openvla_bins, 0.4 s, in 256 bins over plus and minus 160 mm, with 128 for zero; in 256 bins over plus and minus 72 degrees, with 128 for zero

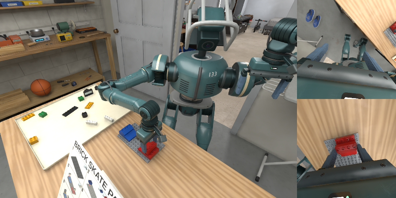R 5 208 668, 1 80 60, -69 44 -58, 63. L 393 -24 536, 1 80 60, -97 -15 21, 110. Base. Camera 626, 0 -80 -60

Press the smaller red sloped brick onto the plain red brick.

128 133 131 128 128 128 123 128 128 128 128 128 128 255 128 128 128
